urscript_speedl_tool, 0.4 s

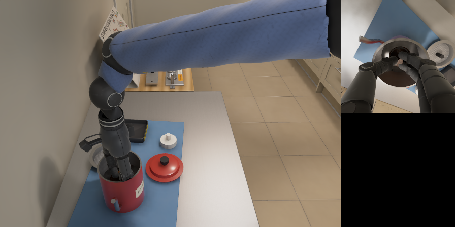R -138 603 510, 1 100 -1, -48 1 88, 1, tips 0 -12 176, 15 10 178, -15 12 178. Camera 730, 0 61 79, 100 0 0

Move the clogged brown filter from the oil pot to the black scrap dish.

speedl(in_tool([0.002, 0.000, -0.072, 0.00, 0.00, 0.00]), a=5)
rq_move(255)
set_thumb([0.000, 0.000, 0.000])
set_index([0.000, 0.000, 0.000])
set_middle([0.000, 0.000, 0.000])
